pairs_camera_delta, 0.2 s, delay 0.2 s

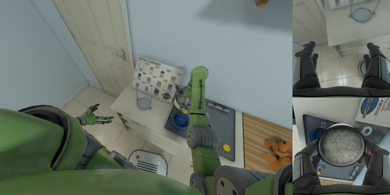R 274 23 709, 0 57 82, 22 -80 55, 108, tips 19 -61 148, 18 63 147, -18 63 147, -18 -61 147. L -302 111 694, 38 -13 91, 77 58 -24, 126, tips 18 74 147, 18 -74 147, -18 -74 147, -18 74 147. Base. Camera 770, 0 -56 -83

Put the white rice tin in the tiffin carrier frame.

R: position x=-93 y=-49 z=+1 rotation rx=+0.1 ry=-10.5 rz=-14.4 grip=-15 thumb thumb_x=-1 thumb_y=+24 thumb_z=+1 index index_x=+0 index_y=-37 index_z=+1 middle middle_x=+0 middle_y=-38 middle_z=+1 ring ring_x=+0 ring_y=+39 ring_z=+0 | L: position x=+0 y=+0 z=+0 rotation rx=+0.1 ry=+0.1 rz=+0.0 | base forward=+0 left=+0 turn_left=+0.0
